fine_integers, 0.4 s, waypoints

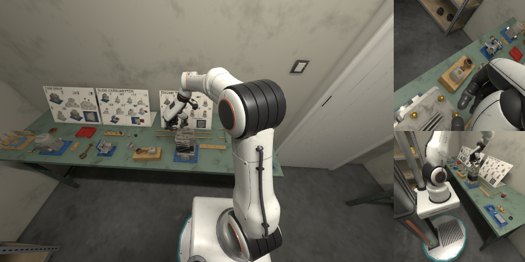R 537 295 1044, 6 -18 -98, -29 94 -19, 4, tips 24 48 154, 25 85 157, 9 61 106, -14 57 94, -30 55 85. Base. Head 3 49. Camera 19 162 1634, 65 3 -76, 5 -100 0
53714,29497,104389,-4628,30627,-2869,425,2425,4780,15430,2545,8537,15651,927,6132,10557,-1422,5712,9384,-3002,5536,8454,0,0,0,530,8625

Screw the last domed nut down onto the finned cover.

53602,29831,103274,-12866,28776,32,451,2429,4790,15429,2541,8506,15636,923,6145,10582,-1445,5717,9380,-2956,5532,8441,2,0,0,530,8625
